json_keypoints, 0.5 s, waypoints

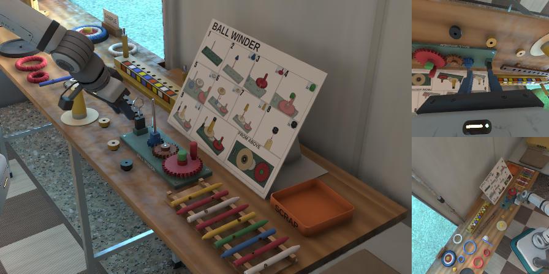R 497 38 119, 40 36 -84, -64 76 2, 34. Base. Camera 536 -1147 745, 11 85 -51, 99 -13 0
{"arm": {"points": [449.1, -4.4, 220.4, 514.5, 17.9, 118.7, 479.9, 58.9, 119.6]}, "base": [0.0, 0.0, 0.000]}

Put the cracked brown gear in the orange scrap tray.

{"arm": {"points": [526.4, -57.2, 180.4, 593.0, -33.9, 79.7, 558.4, 7.0, 80.5]}, "base": [0.3, 0.0, 0.000]}
